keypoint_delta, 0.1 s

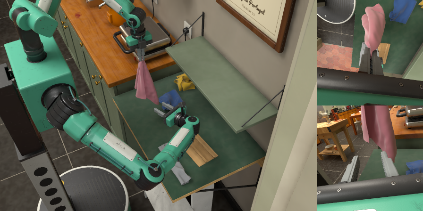R -58 1296 1220, -71 10 70, 70 1 71, 45. L -135 1061 1323, 2 100 -8, 89 2 45, 2. Base. Camera 1504, -4 72 69, 100 5 0

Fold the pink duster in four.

R502499525490495479473495482 L500500500496500498504500502 B500500500
